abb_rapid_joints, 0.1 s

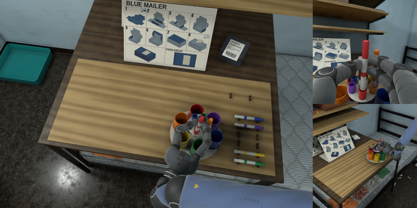R joints 94 30 -130 121 -28 -109 -115, 813 -166 1021, 97 -24 1, -24 -97 -1, 9, tips 0 -17 176, 15 15 178, -15 15 178. Torso joints 738. Base. Camera 491 -112 1797, 43 13 -90, 26 -97 -1
MoveAbsJ [93.6,30.3,-130.1,121.2,-27.7,-108.7,-115.5], vmax, fine, tool0;
g_MoveTo 9.1;
Set_thumb [0.0,-16.9,176.4];
Set_index [15.2,14.9,177.9];
Set_middle [-15.2,14.7,178.0];
Set_torso [737.8];
Set_base [0.0,0.0,0.0];

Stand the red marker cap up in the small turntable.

MoveAbsJ [93.1,29.9,-130.3,120.8,-27.8,-108.9,-115.0], vmax, fine, tool0;
g_MoveTo 0.0;
Set_thumb [0.0,-9.2,173.5];
Set_index [15.2,9.2,176.0];
Set_middle [-15.2,8.8,175.8];
Set_base [-0.1,0.0,0.0];
